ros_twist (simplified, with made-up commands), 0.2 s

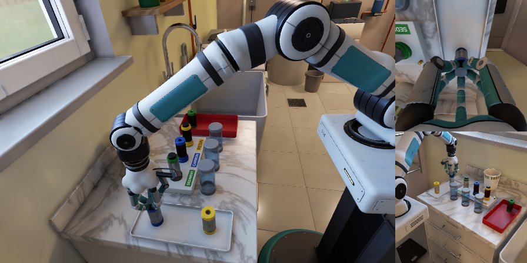R 700 162 110, 0 0 -100, 87 50 0, 22, tips 0 -20 146, 19 -7 146, 12 14 145, -11 15 147, -18 -7 146. Base. Camera 479 557 650, 12 -80 -59, -99 -9 -8

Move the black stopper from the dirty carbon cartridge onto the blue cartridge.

twist: {linear: {x: 0.001, y: 0.000, z: -0.003}, angular: {x: 0.00, y: 0.00, z: 0.00}}
gripper: {position: 0.009}
thumb: {thumb_x: 0.000, thumb_y: -0.046, thumb_z: 0.024}
index: {index_x: 0.061, index_y: -0.026, index_z: 0.037}
middle: {middle_x: 0.046, middle_y: 0.055, middle_z: 0.041}
ring: {ring_x: -0.048, ring_y: 0.062, ring_z: 0.043}
little: {little_x: -0.062, little_y: -0.025, little_z: 0.037}
cmd_vel: {linear: {x: 0.000, y: 0.000}, angular: {z: 0.00}}
